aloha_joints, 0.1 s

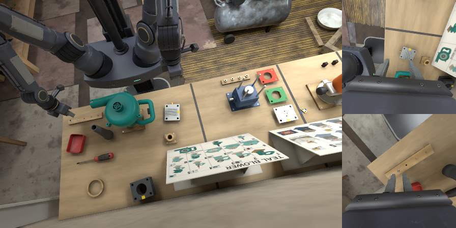R joints -12 20 -40 130 -12 27 16, 291 -310 92, 0 0 -100, 50 87 0, 19. L joints 42 -3 43 120 -20 65 -78, 308 268 248, 0 0 -100, 100 4 0, 54. Torso joints 526. Base. Camera 714 242 888, -36 -3 -93, 19 98 -10
[0.731, -0.057, 0.749, 2.086, -0.351, 1.137, -1.359, 0.49, -0.213, 0.347, -0.694, 2.277, -0.214, 0.466, 0.273, 0.17, 0.526, 0.000, 0.000, 0.000]

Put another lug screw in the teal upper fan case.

[0.731, -0.057, 0.748, 2.087, -0.352, 1.138, -1.359, 0.49, -0.167, 0.386, -0.667, 2.263, -0.198, 0.431, 0.255, 0.17, 0.526, 0.000, 0.000, 0.000]
